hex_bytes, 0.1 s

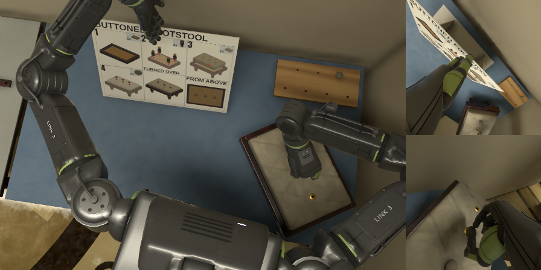R 276 1044 109, 3 100 0, 46 -1 -89, 9, tips 17 29 107, 18 62 108, 7 44 65, -10 42 58, -22 41 53. L -48 846 440, 88 46 -15, 44 -89 -13, 30, tips 55 -104 75, 27 -144 97, 4 -154 102, -18 -145 98, -40 -123 85. Base. Camera 1236, 0 98 18, 100 0 0

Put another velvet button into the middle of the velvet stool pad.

7E98427FF7FD7EE737FFF8068127F9800800800800800800800800800800800800800800800800800800B02800800800800800800800800800800800800800800800800800800
